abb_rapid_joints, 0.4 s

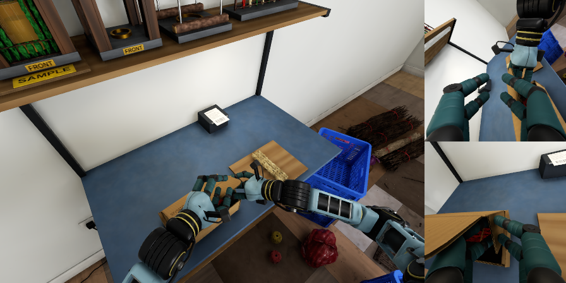R joints 18 46 -26 132 -154 64 -42, 529 -154 139, 80 29 -53, 18 -95 -25, 0, tips 18 -11 129, 19 5 127, -19 11 130, -19 -6 128. L joints 60 37 -57 116 -109 39 -143, 486 -72 263, 36 -89 -29, -62 1 -79, 20, tips 19 18 131, 19 -18 131, -19 -18 131, -19 17 131. Torso joints 656. Base. Camera 271 112 743, 55 -40 -74, -58 -81 0
T_ROB_R: MoveAbsJ [17.8,45.6,-26.0,131.6,-153.5,64.1,-41.6], vmax, fine, tool0;
T_ROB_R: g_MoveTo 0.1;
T_ROB_R: Set_thumb [18.1,-11.2,128.8];
T_ROB_R: Set_index [18.6,5.1,127.5];
T_ROB_R: Set_middle [-18.6,10.9,130.0];
T_ROB_R: Set_ring [-18.6,-6.2,127.7];
T_ROB_L: MoveAbsJ [60.1,36.9,-57.0,116.5,-108.6,39.1,-143.1], vmax, fine, tool0;
T_ROB_L: g_MoveTo 19.6;
T_ROB_L: Set_thumb [18.5,18.1,130.7];
T_ROB_L: Set_index [18.6,-17.7,130.9];
T_ROB_L: Set_middle [-18.6,-17.8,131.0];
T_ROB_L: Set_ring [-18.6,16.8,130.6];
Set_torso [656.2];
Set_base [0.0,0.0,0.0];

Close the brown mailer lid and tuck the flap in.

T_ROB_R: MoveAbsJ [17.9,45.6,-25.9,131.6,-153.2,64.3,-41.6], vmax, fine, tool0;
T_ROB_R: g_MoveTo 23.0;
T_ROB_R: Set_thumb [18.6,-23.3,130.4];
T_ROB_R: Set_index [18.6,18.7,130.1];
T_ROB_R: Set_middle [-18.6,21.4,130.5];
T_ROB_R: Set_ring [-18.6,-19.0,130.2];
T_ROB_L: MoveAbsJ [59.8,37.0,-57.1,116.5,-108.7,38.7,-143.3], vmax, fine, tool0;
T_ROB_L: g_MoveTo 20.5;
T_ROB_L: Set_thumb [18.5,18.3,130.7];
T_ROB_L: Set_index [18.6,-18.5,131.1];
T_ROB_L: Set_middle [-18.6,-18.2,131.1];
T_ROB_L: Set_ring [-18.6,23.2,131.7];
